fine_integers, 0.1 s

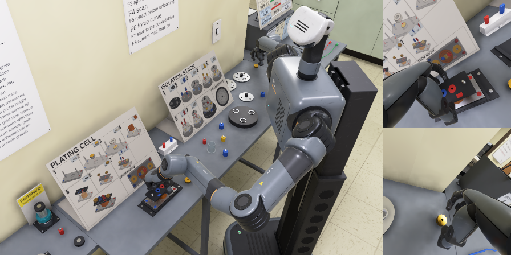R -41 -883 35, 0 0 -100, 25 -97 0, 24, tips 17 19 108, 26 74 109, 6 44 75, -13 40 67. L 561 60 52, -8 8 -99, -82 56 11, 34, tips 17 -12 112, 27 -80 114, 6 -45 63, -14 -43 56. Base. Camera 505 948 1167, -6 -74 -67, -100 8 0
-4126,-88264,3542,31133,4018,55,2353,1727,1885,10785,2643,7388,10930,560,4388,7477,-1310,4029,6696,56079,5990,5164,14407,-27461,-1670,3378,1665,-1211,11239,2684,-7965,11417,560,-4513,6332,-1358,-4306,5626,0,0,0

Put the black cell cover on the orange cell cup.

-4089,-88267,3552,31133,4018,47,2326,1739,1874,10800,2638,7402,10935,560,4383,7407,-1320,4027,6644,56118,5990,5068,14412,-27463,-1649,3506,1667,-1088,11582,2674,-7983,11551,560,-4522,6335,-1350,-4315,5629,-2,-2,0
